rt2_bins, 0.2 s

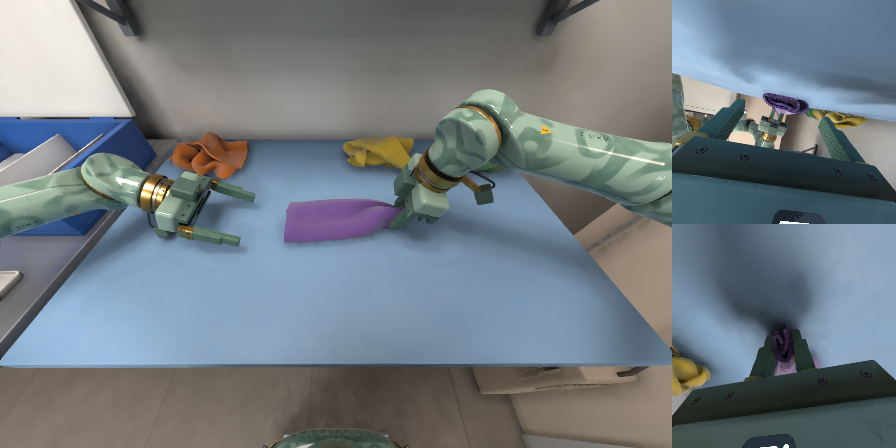R 545 -122 822, 14 26 -95, -99 9 -13, 23. L 535 186 836, -1 -91 -41, 100 -1 0, 103. Base. Head 0 50. Camera 241 0 1165, 64 0 -77, 0 -100 0

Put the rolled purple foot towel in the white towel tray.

0 128 128 128 128 128 128 207 129 116 134 150 128 129 15 128 128 128 128 128
